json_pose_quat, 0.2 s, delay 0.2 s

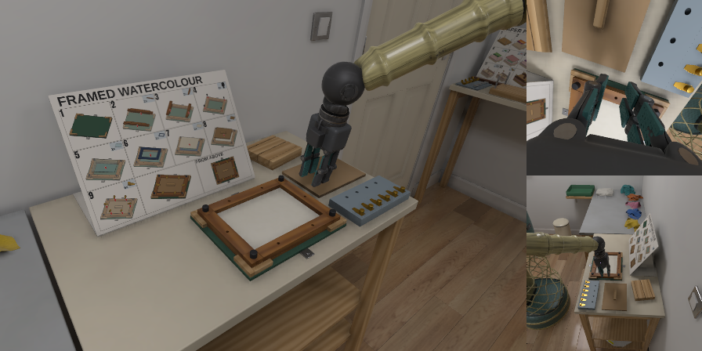R 741 -266 884, 15 1 -99, -99 3 -15, 32. Camera 289 323 1316, 63 -58 -52, -65 -76 5
{"arm": {"position": [0.741, -0.266, 0.884], "rotation": [0.056, -0.693, 0.717, -0.050], "gripper": 0.032}}

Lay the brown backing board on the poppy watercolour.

{"arm": {"position": [0.781, -0.350, 0.880], "rotation": [0.020, -0.692, 0.721, -0.019], "gripper": 0.035}}
